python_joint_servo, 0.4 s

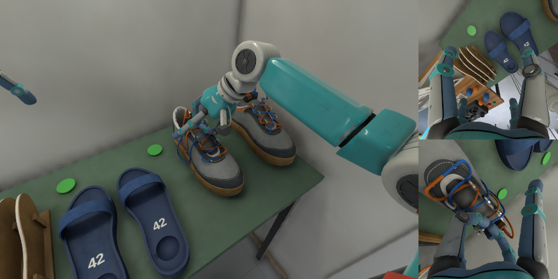R joints 8 11 -1 94 30 -73 -9, 475 -258 129, 44 33 -84, 86 11 49, 0, tips 0 -6 112, 84 0 118, 0 7 112, -82 0 119. L joints 74 30 -69 84 -101 89 -23, 479 88 312, 0 0 -100, 0 -100 0, 126, tips 0 73 123, 73 0 123, 0 -73 123, -73 0 123. Torso joints 665. Base. Head -36 44. Camera 142 -48 462, 58 -42 -70, -59 -81 0
right.servo_j([0.132, 0.199, -0.016, 1.635, 0.519, -1.270, -0.148])
right.gripper.move(0.000)
right.move_thumb(0.000, -0.006, 0.112)
right.move_index(0.084, 0.000, 0.118)
right.move_middle(0.000, 0.007, 0.112)
right.move_ring(-0.082, 0.000, 0.119)
left.servo_j([1.286, 0.525, -1.203, 1.473, -1.766, 1.558, -0.401])
left.gripper.move(0.126)
left.move_thumb(0.000, 0.073, 0.123)
left.move_index(0.073, 0.000, 0.123)
left.move_middle(0.000, -0.073, 0.123)
left.move_ring(-0.073, 0.000, 0.123)
torso.move(0.665)
base.move(0.000, 0.000, 0.000)
head.move(-0.629, 0.775)

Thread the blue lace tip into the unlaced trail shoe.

right.servo_j([0.133, 0.202, -0.019, 1.635, 0.510, -1.270, -0.148])
right.move_thumb(0.000, -0.002, 0.108)
right.move_index(0.086, 0.000, 0.116)
right.move_middle(0.000, 0.000, 0.107)
